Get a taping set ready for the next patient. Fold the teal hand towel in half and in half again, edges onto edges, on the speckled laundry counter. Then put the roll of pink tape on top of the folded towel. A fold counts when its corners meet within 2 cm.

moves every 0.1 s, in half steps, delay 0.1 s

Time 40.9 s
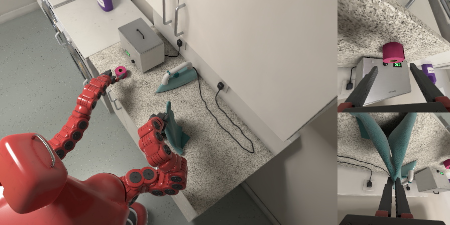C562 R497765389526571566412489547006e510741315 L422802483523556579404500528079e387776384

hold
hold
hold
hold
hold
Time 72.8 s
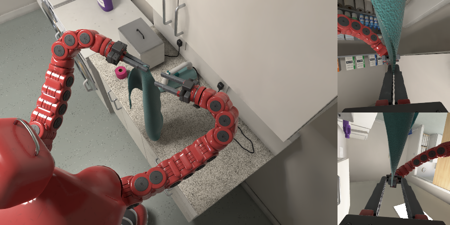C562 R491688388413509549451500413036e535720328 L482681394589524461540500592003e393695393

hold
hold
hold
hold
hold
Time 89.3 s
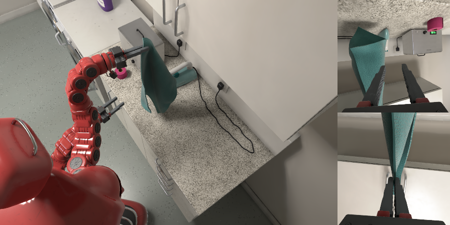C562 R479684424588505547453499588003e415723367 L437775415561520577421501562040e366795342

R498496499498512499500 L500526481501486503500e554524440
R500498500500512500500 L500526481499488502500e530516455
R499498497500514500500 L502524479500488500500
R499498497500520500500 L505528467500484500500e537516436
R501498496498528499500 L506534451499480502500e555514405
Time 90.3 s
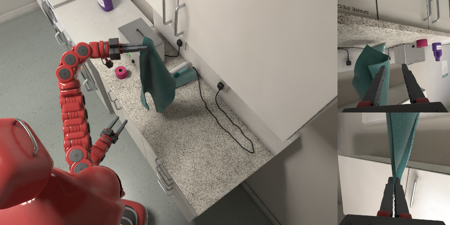C562 R479684424599504512488500599003e404711375 L440792396538524589408500540040e389803303

hold
R501500498 L498498499
hold
hold
L501498498
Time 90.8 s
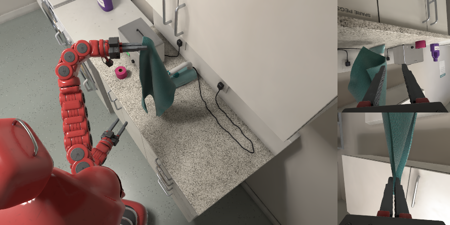C562 R479683424599503510490500599003e404709376 L439793395537524590408500538040e390803299

R501500496 L504498498
hold
L504498498
hold
hold
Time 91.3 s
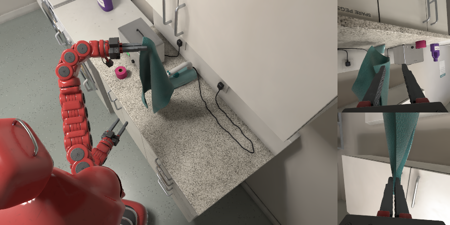C562 R479684424599503510490500599003e404709376 L440793395537524590407500538040e390803299

hold
hold
hold
hold
hold
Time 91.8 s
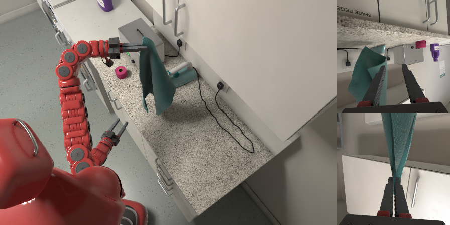C562 R479684424599503510490500599003e404709376 L440793395537524590407500538040e390803300

hold
hold
hold
hold
hold
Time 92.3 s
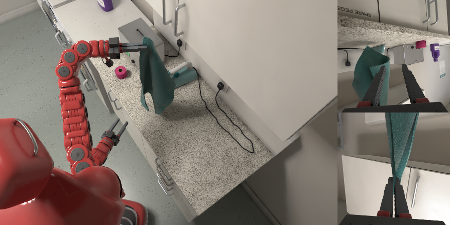C562 R479684424599503510490500599003e404709376 L440793395537524590407500538040e390803300

hold
hold
hold
hold
hold
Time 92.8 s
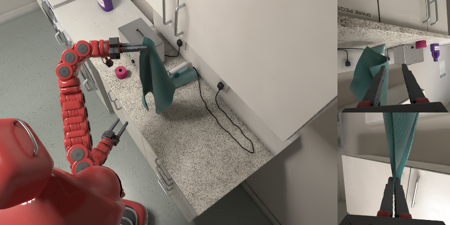C562 R479684424599503510490500599003e404709376 L440793395537524590407500538040e390803300

hold
hold
hold
hold
hold
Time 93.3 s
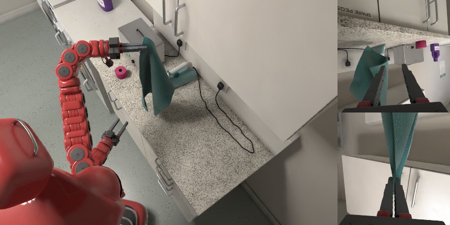C562 R479684424599503510490500599003e404709376 L440793395537524590407500538040e390803300

hold
hold
hold
hold
hold
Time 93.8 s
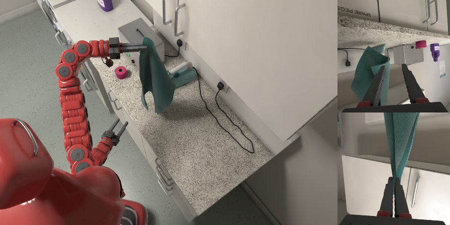C562 R479684424599503510490500599003e404709376 L440793395537524590407500538040e390803300

hold
hold
hold
hold
hold
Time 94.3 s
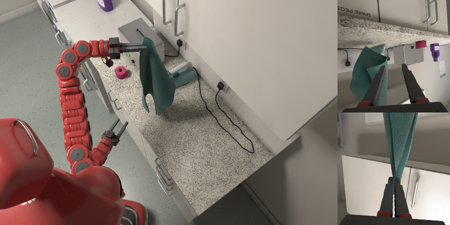C562 R479684424599503510490500599003e404709376 L440793395537524590407500538040e390803300

hold
hold
hold
hold
hold
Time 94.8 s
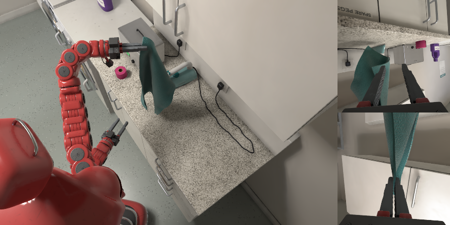C562 R479684424599503510490500599003e404709376 L440793395537524590407500538040e390803300

hold
hold
hold
hold
hold
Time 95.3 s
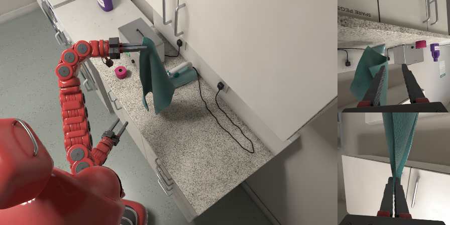C562 R479684424599503510490500599003e404709376 L440793395537524590407500538040e390803300

hold
hold
hold
hold
hold
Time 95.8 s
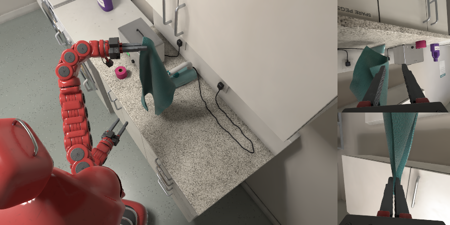C562 R479684424599503510490500599003e404709376 L440793395537524590407500538040e390803300

hold
hold
hold
hold
hold
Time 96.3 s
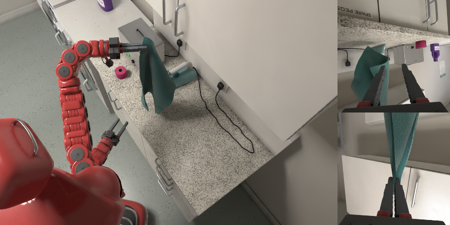C562 R479684424599503510490500599003e404709376 L440793395537524590407500538040e390803300

hold
hold
hold
hold
hold
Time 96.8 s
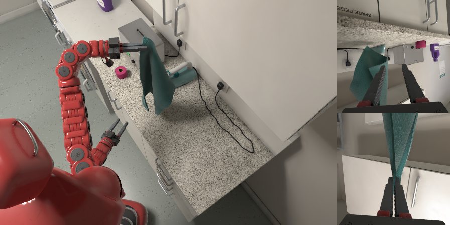C562 R479684424599503510490500599003e404709376 L440793395537524590407500538040e390803300

hold
hold
hold
hold
hold
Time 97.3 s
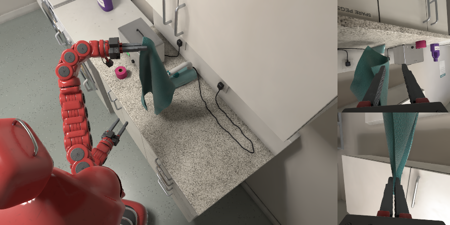C562 R479684424599503510490500599003e404709376 L440793395537524590407500538040e390803300

hold
hold
hold
hold
hold
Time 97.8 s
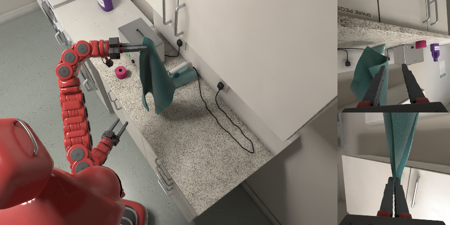C562 R479684424599503510490500599003e404709376 L440793395537524590407500538040e390803300

hold
hold
hold
hold
hold
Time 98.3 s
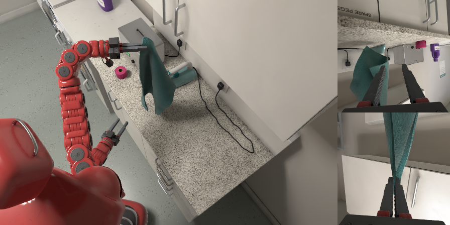C562 R479684424599503510490500599003e404709376 L440793395537524590407500538040e390803300

hold
hold
hold
hold
hold
hold
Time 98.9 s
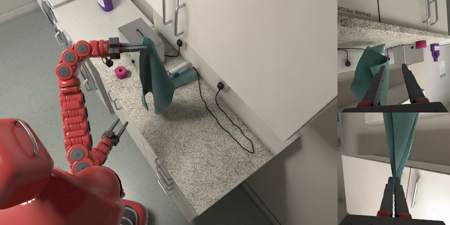C562 R479684424599503510490500599003e404709376 L440793395537524590407500538040e390803300

hold
R503498488500504500500 L512496486500494500500
R504498476501510498500 L526494474500486500500
R505500463499516497500 L548490455503476499500
R507500452501522496500 L564488442506468499500
R507502445501526496500 L573482436507464500500
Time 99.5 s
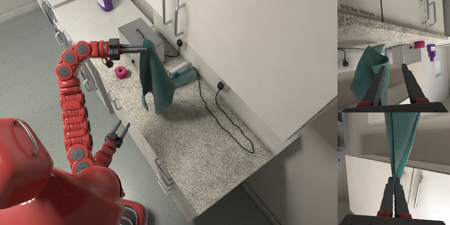C562 R480684421600502506494500600003e404710377 L444793392530524592405500531040e396802295

R507500442501528496500 L575478437507462500500
R508502441499530497500 L575478444507460497500
R506502439499530497500 L577478448507458497500
R506500444501528496500 L575480456506460499500
R506500444501526496500 L570482462504464501500
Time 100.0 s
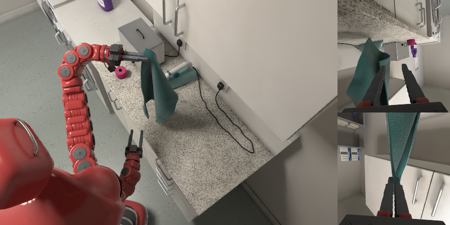C562 R481685409599499485515500599003e406713378 L462790378500518598400500500040e421798292

R505500448499524497500 L561486469503468499500
R504500454499522497500 L558486474503470499500
R500498467499516497500 L540488483502478501500
L518490490
L502498497
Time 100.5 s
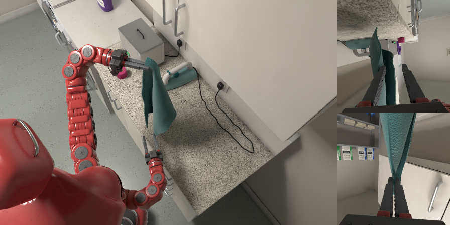C562 R483685398595496469531500595003e408715380 L476786372474513596403500474040e447782293

R495498497500502500500
hold
hold
hold
hold
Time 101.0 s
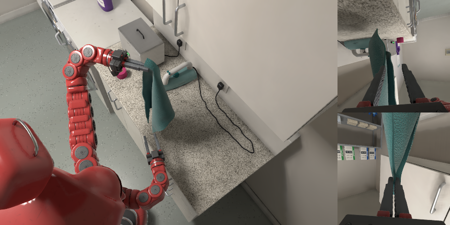C562 R483685398594496467533500594003e408714380 L477786371473514595404500473040e448780293

hold
hold
hold
hold
hold
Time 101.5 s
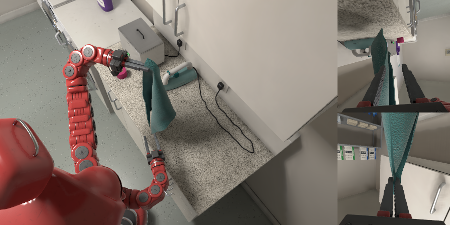C562 R483685398594496467533500594003e408714380 L477786371473514595404500473040e448780293

hold
hold
hold
hold
hold
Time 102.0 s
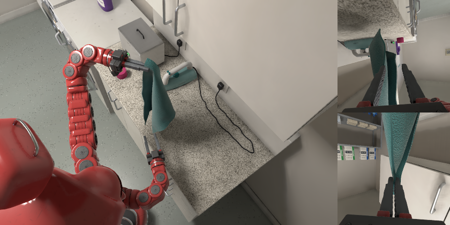C562 R483685398594496467533500594003e408714380 L477786371473514595404500473040e448780293

hold
hold
hold
hold
hold
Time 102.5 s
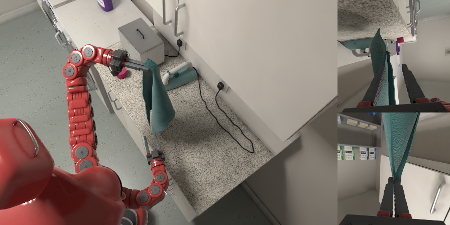C562 R483685398594496467533500594003e408714380 L477786371473514595404500473040e448780293

hold
hold
hold
hold
hold
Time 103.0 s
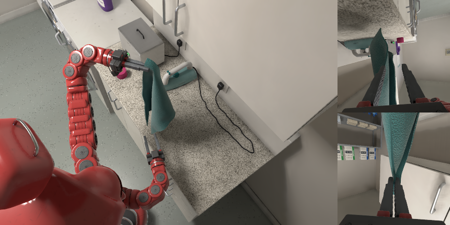C562 R483685398594496467533500594003e408714380 L477786371473514595404500473040e448780293

hold
hold
hold
hold
hold
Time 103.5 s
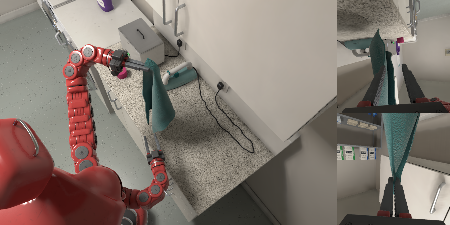C562 R483685398594496467533500594003e408714380 L477786371473514595404500473040e448780293

hold
hold
hold
hold
hold
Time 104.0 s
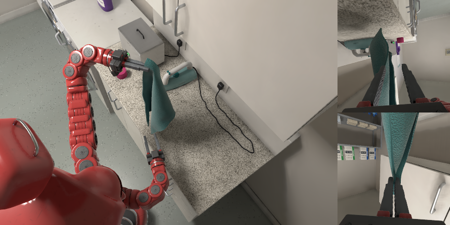C562 R483685398594496467533500594003e408714380 L477786371473514595404500473040e448780293

hold
hold
hold
hold
hold
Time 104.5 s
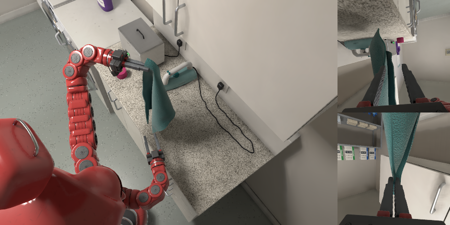C562 R483685398594496467533500594003e408714380 L477786371473514595404500473040e448780293

hold
hold
hold
hold
hold
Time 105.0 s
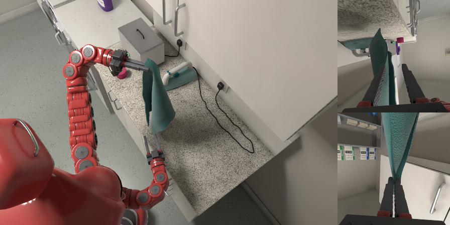C562 R483685398594496467533500594003e408714380 L477786371473514595404500473040e448780293

hold
hold
hold
hold
hold
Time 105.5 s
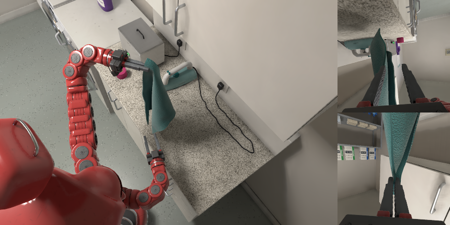C562 R483685398594496467533500594003e408714380 L477786371473514595404500473040e448780293

hold
hold
hold
hold
hold
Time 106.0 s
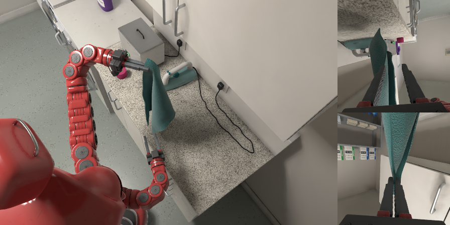C562 R483685398594496467533500594003e408714380 L477786371473514595404500473040e448780293

hold
hold
hold
hold
hold
hold
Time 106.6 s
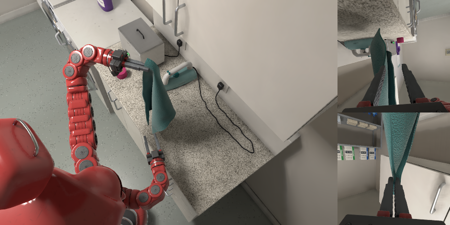C562 R483685398594496467533500594003e408714380 L477786371473514595404500473040e448780293

hold
hold
hold
hold
hold
hold
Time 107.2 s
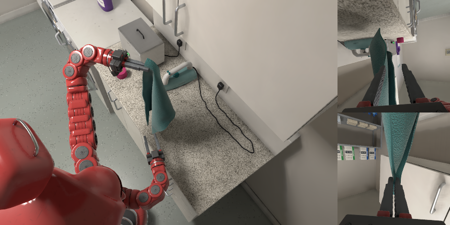C562 R483685398594496467533500594003e408714380 L477786371473514595404500473040e448780293

hold
hold
hold
hold
hold
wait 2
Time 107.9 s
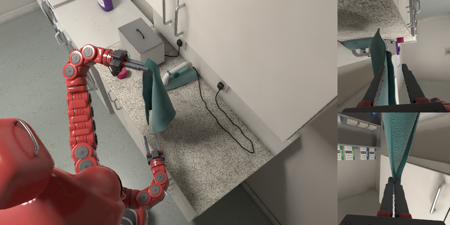C562 R483685398594496467533500594003e408714380 L477786371473514595404500473040e448780293

L488500500501512498491
L473502504500526500500
L466504516500530500500
L469504532502524501500
L480504545503516499500
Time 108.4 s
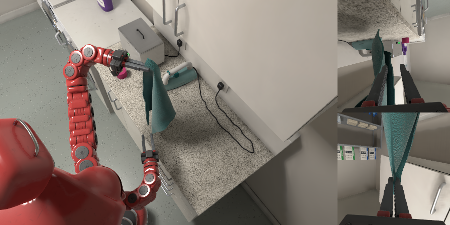C562 R483685397594496467533500594003e409714380 L473787373487515598401500487031e438789292

L489508550502512501500
L495506552
L494510553500506500500
L496510550
L495508547
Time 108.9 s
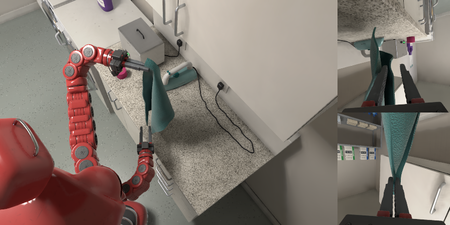C562 R483685398594496467533500594003e409714380 L471789385494514599400500494031e431794299

L494506542
L497504534
L497502522
hold
L499498502
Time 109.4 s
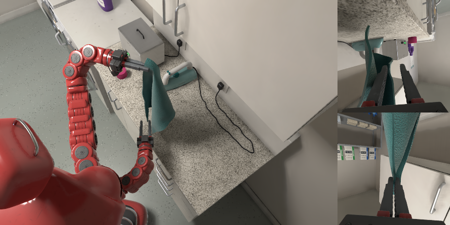C562 R483685398594496467533500594003e408715380 L470791394495514599400500495031e431795306

L498498499500502500469
hold
hold
hold
hold
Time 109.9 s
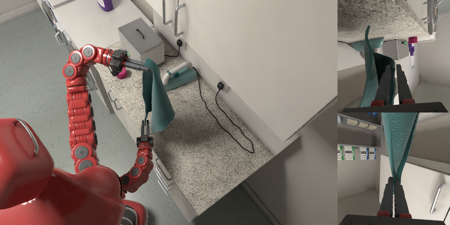C562 R483685398594496467533500594003e408715380 L470791394496514599400500496005e430795306

hold
hold
hold
hold
hold
